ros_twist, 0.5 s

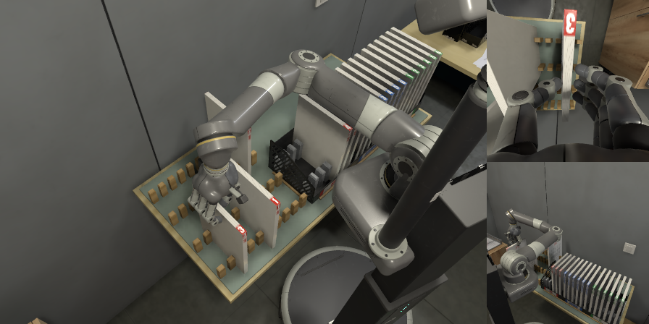R 240 473 314, -2 7 -100, -30 95 7, 22, tips 0 -24 176, 30 21 178, 0 21 178, -30 21 178. Base. Camera -269 612 1261, 53 -23 -82, -42 -91 -2

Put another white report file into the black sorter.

twist: {linear: {x: 0.000, y: 0.000, z: -0.008}, angular: {x: 0.00, y: 0.00, z: 0.00}}
gripper: {position: 0.012}
thumb: {thumb_x: 0.000, thumb_y: 0.012, thumb_z: 0.000}
index: {index_x: 0.000, index_y: -0.010, index_z: 0.001}
middle: {middle_x: 0.000, middle_y: -0.007, middle_z: 0.000}
ring: {ring_x: 0.000, ring_y: -0.012, ring_z: 0.000}
cmd_vel: {linear: {x: 0.000, y: 0.000}, angular: {z: 0.000}}
